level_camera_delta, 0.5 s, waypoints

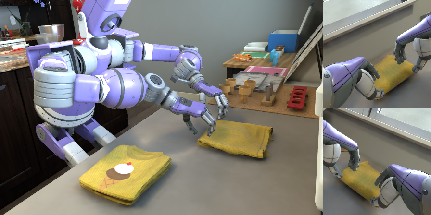R 114 390 784, 32 94 8, 90 -27 -34, 37, tips 15 21 125, 21 72 125, 4 73 125, -13 73 122. L 169 388 884, 10 94 -31, -76 28 59, 33, tips 15 -24 124, 21 -71 125, 4 -72 125, -13 -73 122. Base. Camera 442, -2 36 93, 100 5 0

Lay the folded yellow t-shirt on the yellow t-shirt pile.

R500506502500500500501t500500500i500500500m500500500r500500500 L500506500500500500502t500502500i500499500m500500500r500500500 B500500500
